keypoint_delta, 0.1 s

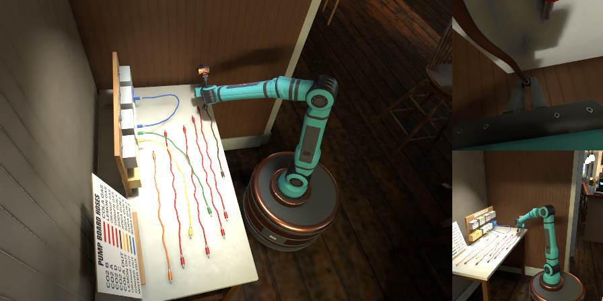R -7 1173 1277, -27 57 78, -94 0 -33, 13. Camera 1229, 10 81 58, 99 -12 0

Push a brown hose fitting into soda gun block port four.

R491478471448500482475500482
